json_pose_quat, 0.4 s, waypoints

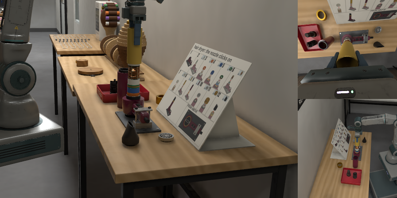R 442 -141 286, -1 0 -100, -36 -93 0, 52. Base. Camera -388 -1275 471, 60 75 -27, 79 -62 3
{"arm": {"position": [0.442, -0.141, 0.286], "rotation": [0.002, 0.983, -0.183, -0.002], "gripper": 0.052}, "base": [0.000, 0.000, 0.000]}

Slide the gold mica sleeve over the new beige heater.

{"arm": {"position": [0.441, -0.141, 0.222], "rotation": [0.001, 0.983, -0.182, -0.002], "gripper": 0.048}}
